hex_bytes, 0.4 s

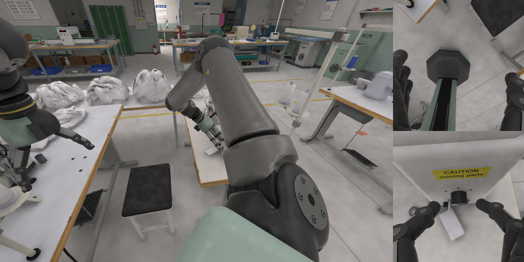R 117 497 631, 67 73 10, 18 -3 -98, 48, tips 0 -34 145, 23 103 129, 0 32 147, -23 103 129. L -361 301 267, 0 100 0, 57 0 82, 126, tips 0 76 145, 23 -74 147, 0 -74 147, -23 -74 147. Camera 1406, 0 60 80, 100 0 0

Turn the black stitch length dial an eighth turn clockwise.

7AB808952800800800C3B8008377EE8007EB8128007A27E88007EB812800800800800800800000800800800800800800800800800800800800
